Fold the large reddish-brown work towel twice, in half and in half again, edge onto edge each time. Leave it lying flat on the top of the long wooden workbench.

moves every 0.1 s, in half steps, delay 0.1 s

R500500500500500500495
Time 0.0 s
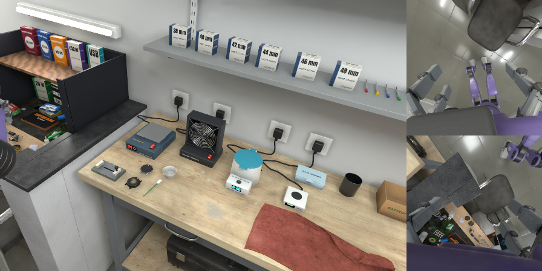C535 R342632430500600500406500467128e388609370 L232641412500600500594500533128e160594370

R528508495497496496500
R570522486497492489489
R598528481496490486500
R604528478494488485495
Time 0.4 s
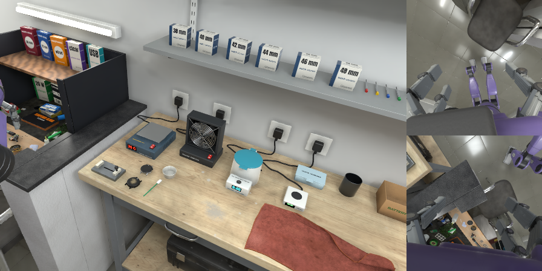C535 R355636428506600498408505462117e391608362 L232641412500600500594500534128e160594370

R601526479493488484500
R600520478494488483495
R601512476494488483500
R601504474495486481494
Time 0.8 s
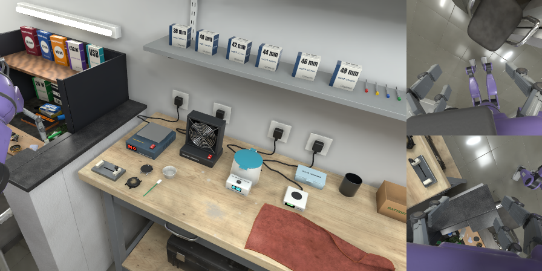C535 R378641423518598494413513453107e394608351 L232641412500600500594500533128e160594370

R601500474494484478500
R601500474490484476495
R602498473490482476500
R602498473493482475495
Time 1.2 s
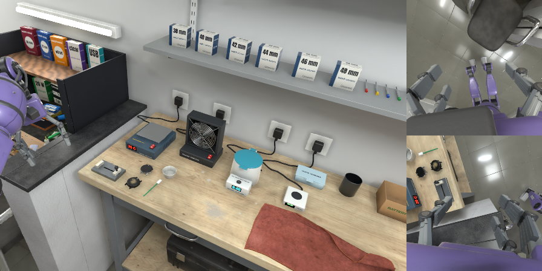C535 R401641417535593492423523441096e395607342 L232641412500600500594500533128e160594370

R601498472493482475500e507514463
R601498472490482476494e510522466
R602498473490482476500
R601496472493484475495e505514459
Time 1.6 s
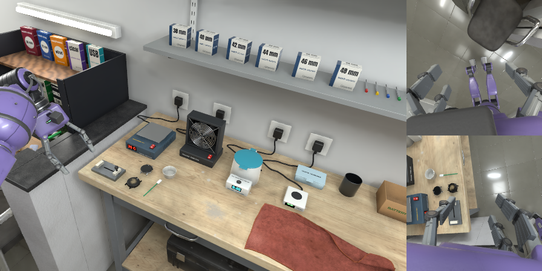C535 R423641410551585492437531429084e396610334 L232641412500600500594500533128e160594369

R600496469493484475500e505522459
R602496470493482475495e503520458
R602496470493482475500e503524458
R600496469492482477495e506536464
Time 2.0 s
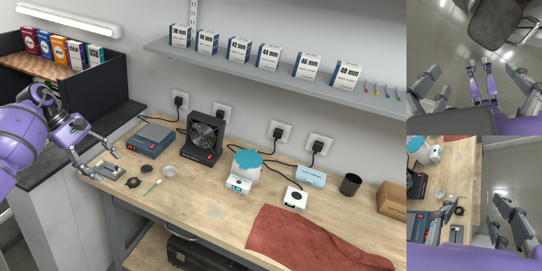C535 R446640403566575495453536420073e397615325 L232641412500600500594500533128e160594370

R600496469490482476500e504538463
R603496468491482475495e504544463
R601494467493482475500e503544463
R601494467493482475494e502552467
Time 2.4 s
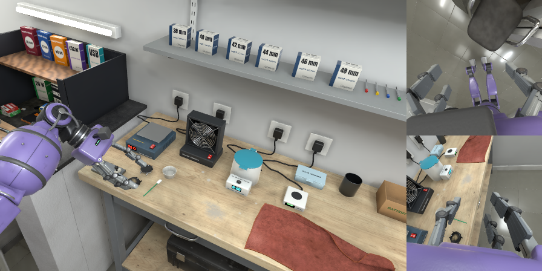C535 R468640395578562500470537412063e398624317 L232641412500600500594500533128e160594369

R600496464493482475500e500544468
R599496466493482475495
R600494464493480475500
R599492462493480475495
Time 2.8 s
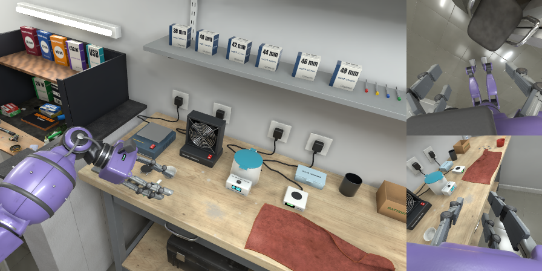C535 R488639388587549506487535407051e398630312 L232641412500600500594500533128e160594369

R599492462493482475500
R599492462492482477495
R599492462492482477500
R598492461493482475500
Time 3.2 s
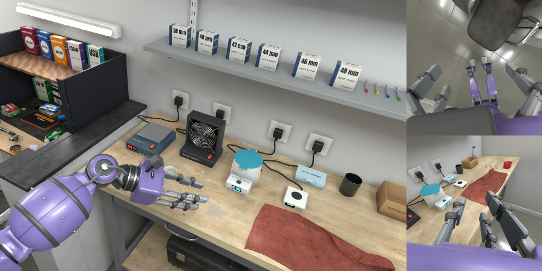C535 R513638378593533517507528404040e397633309 L232641412500600500594500533128e160594369

R571492471495486481500
R529494489
R503494502502498497500
hold
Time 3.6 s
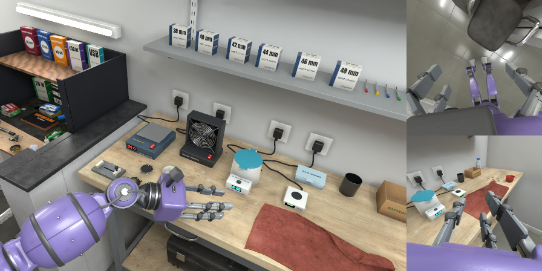C535 R522637374594526522516525404040e398634310 L232641412500600500594500533128e160594370

hold
R501506503e499494502 L500506500e497528514
R500518504e494478503 L499522502e494574536
R497532505e490474506 L498540503e496608548
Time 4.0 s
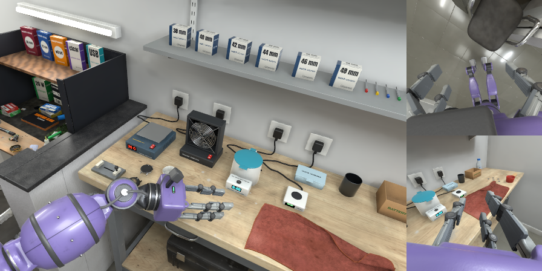C535 R523638374594526522516525405040e398633310 L232642412500600500594500533128e160596371

R498544503498500499500e487482511 L498550503498500499500e499618550
R500552500e488490516 L501554503e503618548
R501550498e487496518 L503550499e508604543
R500544500e488498521 L501544498e509590537
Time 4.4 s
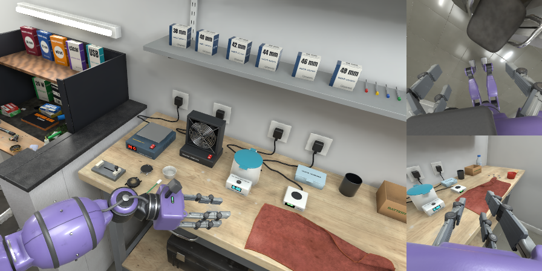C535 R522650375594525522516524404040e395630314 L232655412501600500594499533128e159627383

R498538499e488494525 L500536500e508568527
R499526497501500503500e484486532 L501524498e505540519
R500512496e486478529 L502506497502500501500e504514509
Re493480517
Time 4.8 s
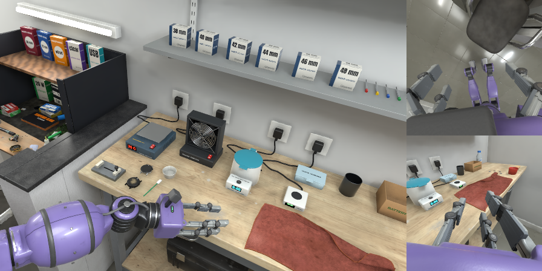C535 R522656375594526523516525405040e392628320 L232660412500600500594500534128e160637388

hold
hold
hold
R517512503497500494503e512536500
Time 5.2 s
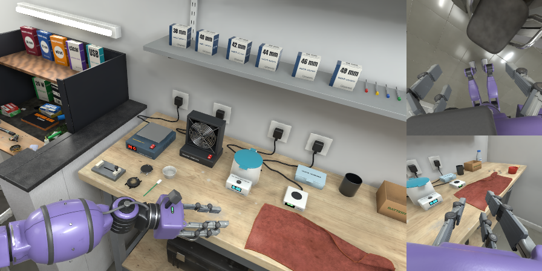C535 R522656375594526523516525405040e391626320 L232660412500600500594500533128e160637388

R533524502492498486504e524572502
R539532504490498485500e525580512
R537530503491498483506
R535526503491498483500
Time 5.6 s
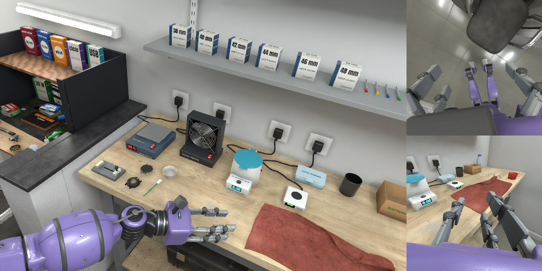C535 R530662375596517523520517403046e396642323 L232660412500600500594499533128e160637387

R535528503493498484500
R537528504492498486500
R535526503492498486500 L500500500
R520516502494500490500
